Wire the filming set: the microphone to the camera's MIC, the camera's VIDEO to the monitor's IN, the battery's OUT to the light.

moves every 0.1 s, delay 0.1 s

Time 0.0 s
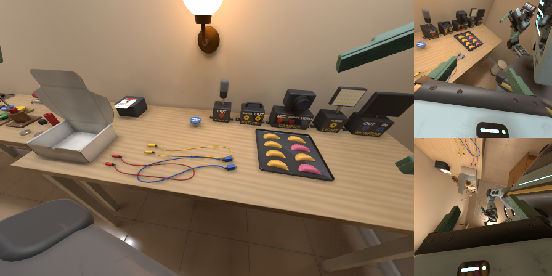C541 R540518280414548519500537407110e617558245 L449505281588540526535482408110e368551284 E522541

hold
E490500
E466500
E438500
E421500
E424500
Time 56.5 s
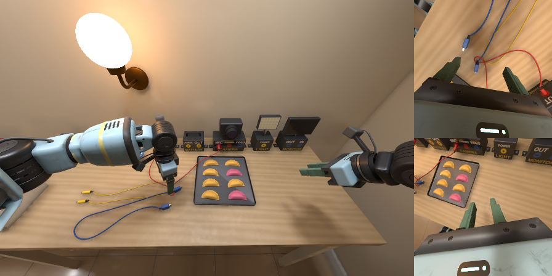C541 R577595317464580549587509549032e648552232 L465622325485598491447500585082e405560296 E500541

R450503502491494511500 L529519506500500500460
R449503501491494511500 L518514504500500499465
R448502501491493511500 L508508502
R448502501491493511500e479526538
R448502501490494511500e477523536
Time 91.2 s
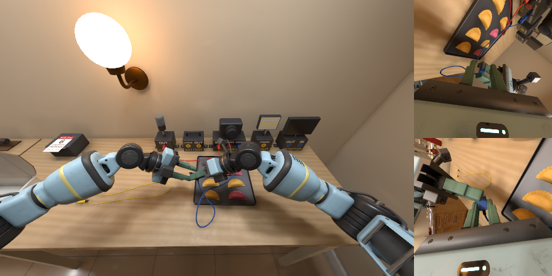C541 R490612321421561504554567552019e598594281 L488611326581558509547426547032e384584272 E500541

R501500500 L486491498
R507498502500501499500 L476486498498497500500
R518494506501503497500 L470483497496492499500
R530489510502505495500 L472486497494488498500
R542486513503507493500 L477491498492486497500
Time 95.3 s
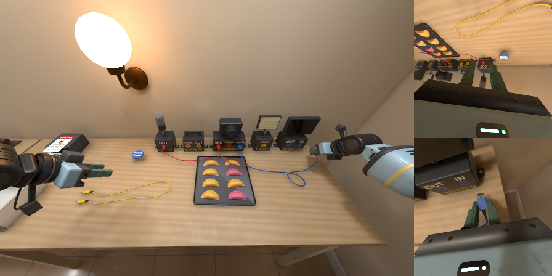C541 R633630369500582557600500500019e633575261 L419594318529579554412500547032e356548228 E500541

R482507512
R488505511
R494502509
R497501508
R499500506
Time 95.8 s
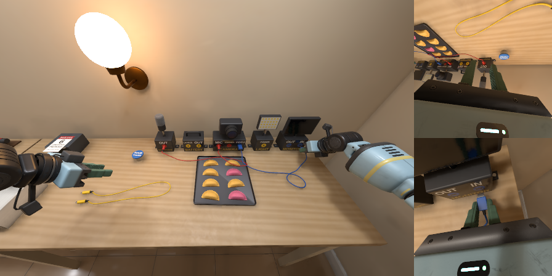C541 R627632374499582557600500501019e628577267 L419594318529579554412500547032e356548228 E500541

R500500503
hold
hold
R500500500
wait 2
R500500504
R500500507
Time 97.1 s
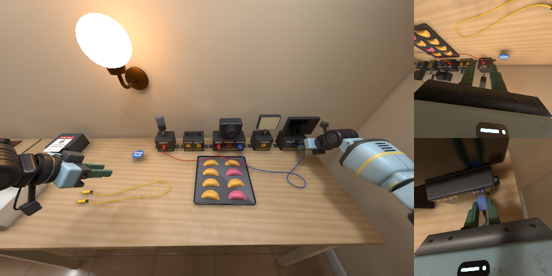C541 R627632378499583556600500501019e625577271 L419594318529579554412500547032e356548228 E500541

hold
R500501509
R500501513
R500501513
hold
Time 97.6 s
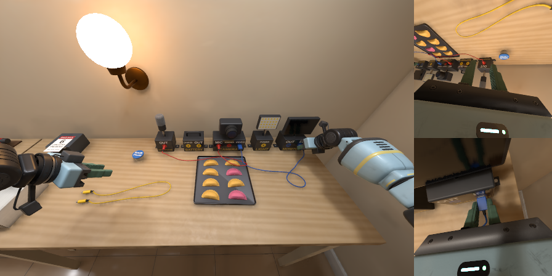C541 R627632380499583556600500501019e623577273 L419594318529579554412500547032e356548229 E500541

hold
hold
R500501510
R500501511
R500501512
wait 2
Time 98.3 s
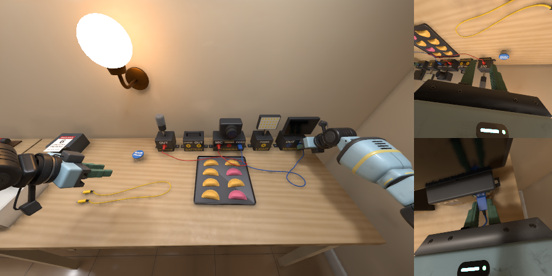C541 R627632380499583555600500501019e623577274 L419594318529579554412500547032e356548229 E500541

R500501505e502497499
R500501499
R500500498
hold
hold
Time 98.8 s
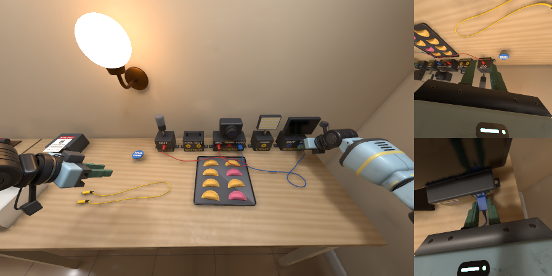C541 R627632378499582557600500501019e625577271 L419595318529579554412500547032e356548228 E500541

hold
R500500499500500500521
hold
hold
hold
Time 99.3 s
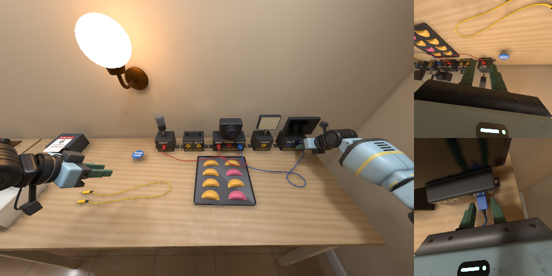C541 R627632378499582557600500501040e625577271 L419595318529579554412500547032e356548228 E500541

R500499499
R500491494
R500481489
R499470483500499500500
R495465478500498500500
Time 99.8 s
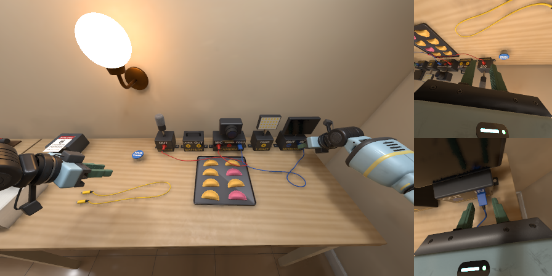C541 R626624374499582557600500502040e630574265 L419595318529579554412500547032e356548228 E500541

R486469472500495500500
R476476466501492500500
R470480462501491501500
R469482462501490501500
R469483462501490501500
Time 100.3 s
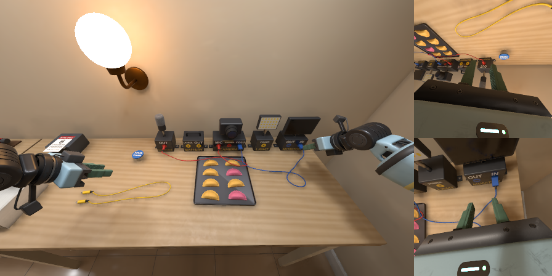C541 R614611355491581558599500515040e641566250 L419595318529579554412500547032e356548228 E500541

R469483462501490501500
R468483461501489500500
R468484461501489500500
R468484461501490501500
R468483462501490501500
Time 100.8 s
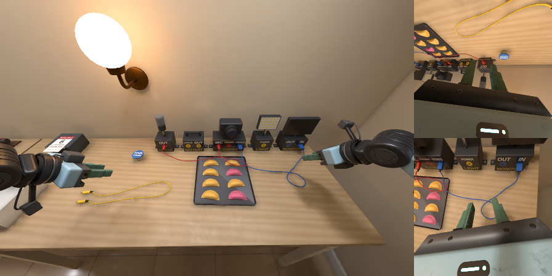C541 R597602334480580557594500533040e647556236 L419595318529579554412500547032e356548228 E500541

R470484463500490501500
R473486467500491501500
R480489475501493501500
R486492483500495500500
R493496491500497500500
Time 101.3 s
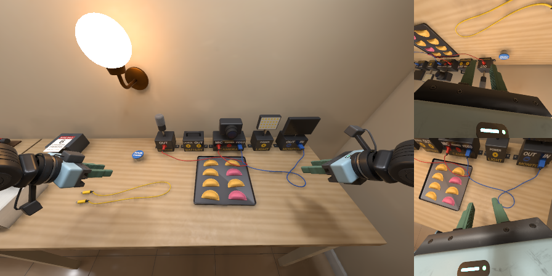C541 R585595318472579555589500546040e648549228 L419595318529579554412500547032e356548228 E500541

R498499498
hold
hold
hold
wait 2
B500503500
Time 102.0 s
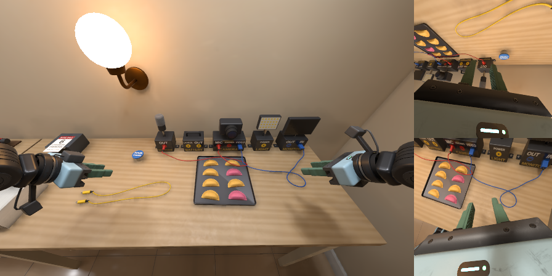C541 R584595318471579555588500547040e648548228 L419595318529579554412500547032e356548228 E500541

B500507500
B500511500
B500514500
B500517500
B500520500
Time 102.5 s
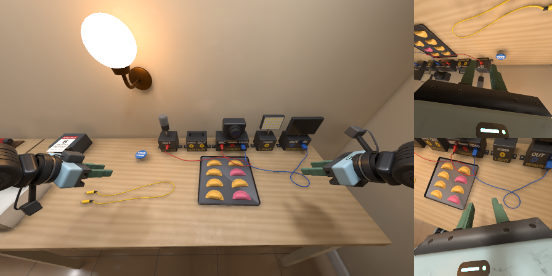C541 R584595318471579555588500547040e648548228 L419595318529579554412500547032e356548228 E500541

B499523500
B499526500
B500529500
B500531500
B500533500
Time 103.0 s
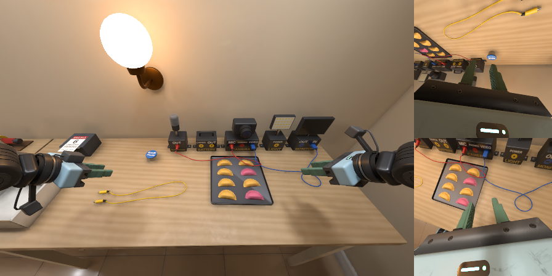C541 R584595318471579555588500547040e648548228 L419595318529579554412500547032e356548228 E500541

B499535500
B499536500
B500537500
B500538500
B499539500
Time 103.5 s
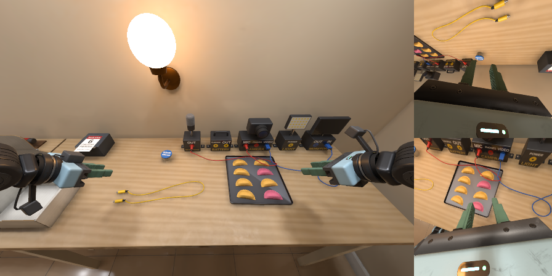C541 R584595318471579555588500547040e648548228 L419595318529579554412500547032e356548228 E500541

B499539500
B500539500
B500538500
B499537500
B499535501
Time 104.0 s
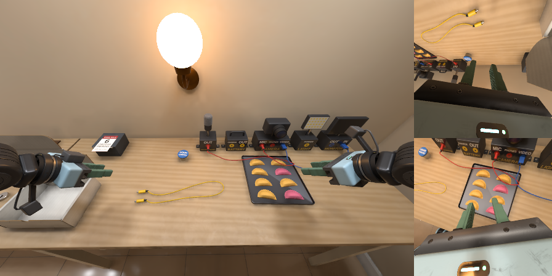C541 R584595318471579554588500547040e648548227 L419595318529579554412500547032e356548228 E500541

B500534501
B500533500
B500531499
B500528500
R500500499 B499525500
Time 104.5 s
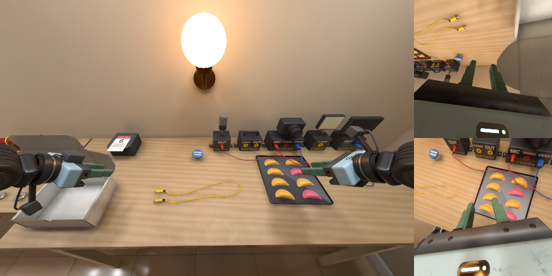C541 R584595318471579555588500547040e649548228 L419595318529579554412500547032e356548228 E500541

B499523500
B500520500
B500516500
B500513500
B500509500
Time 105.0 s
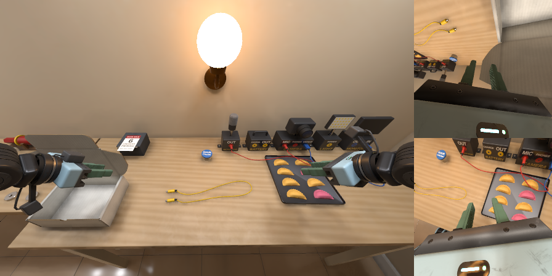C541 R584595318471579554588500547040e648548227 L419595318529579554412500547032e356548228 E500541

B500506500
hold
hold
hold
hold
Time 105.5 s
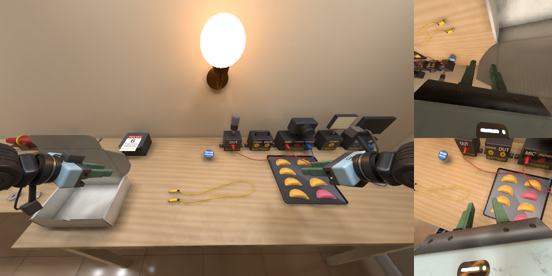C541 R584595318471579555588500547040e648548228 L419595318529579554412500547032e356548228 E500541

hold
hold
R487503501500496500492
R474506502500492500500
R460510503500489500500
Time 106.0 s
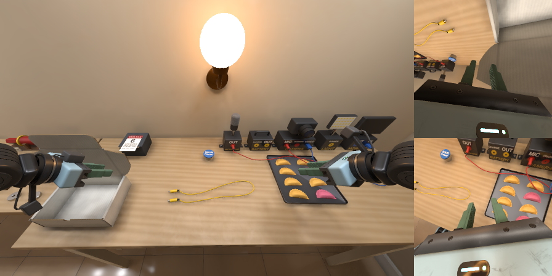C541 R579596318468579553585500552032e647552232 L419595318529579554412500547032e356548228 E500541

R450512504500486500500
R446513504500484500500
R446512504500484500500
R445512504500484500500
R445513504500484499500e471527542
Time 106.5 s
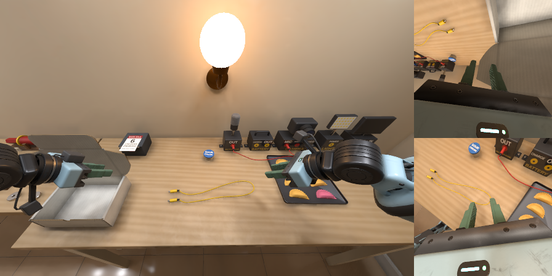C541 R550603320454579541567500574032e637572254 L419595318529579554412500547032e356548228 E500541

R445513504500484500500
R446512504500484500500
R446513503500484500500
R446513503500484500500
R446512503500484500500
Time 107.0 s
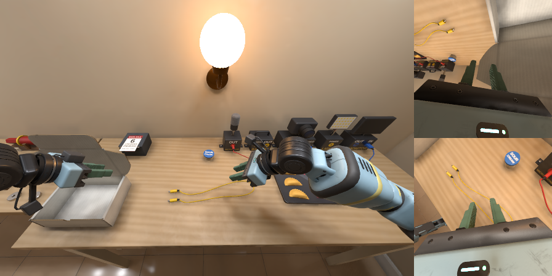C541 R520610322445579525541499591032e617583274 L419595318529579554412500547032e356548228 E500541

R446512503500484500500
R447514503500484500500
R447515503500484500500
R448517502500484500500
R450520502500484500500
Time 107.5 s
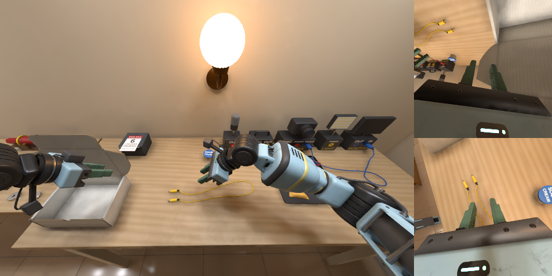C541 R490618324440580507511500599032e592589288 L419595318529579554412500547032e356548228 E500541

R454522503500485500500e455502513
R458524502500486500500
R469520501500490500500
R479514501500493500500
R490507501
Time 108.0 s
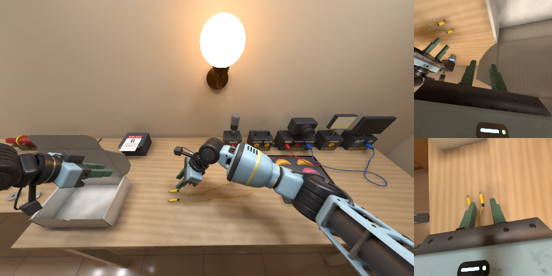C541 R471629325440580492488500599032e571590292 L419595318529579554412500547032e356548228 E500541

hold
R501500500
hold
hold
hold
R496509497
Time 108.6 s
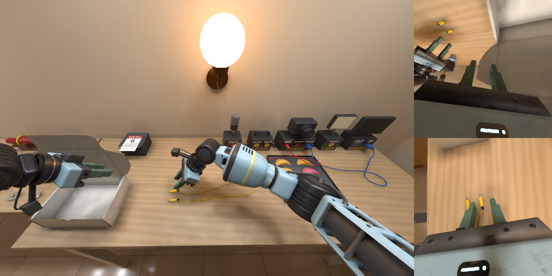C541 R470629325440580492487500599032e571590292 L419595318529579554412500547032e356548228 E500541

R493518493500499500500
R493520493
R495517497
R497515498
R499513499
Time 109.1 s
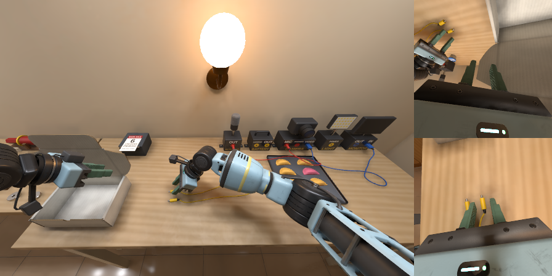C541 R467638323440580492486500599032e568594289 L419595318529579554412500547032e356548228 E500541

R500507500
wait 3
R500500500
hold
hold
R500500500500500500468
hold
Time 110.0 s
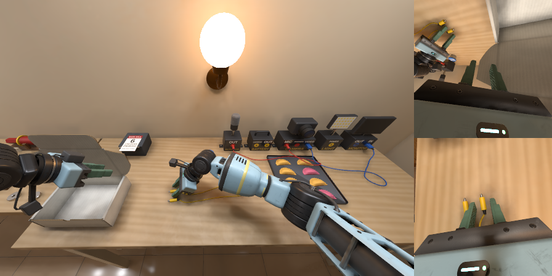C541 R467640323440580492486500599027e567595289 L419595318529579554412500547032e356548228 E500541

hold
hold
hold
hold
R501494501500501500500
R502483501500502500500
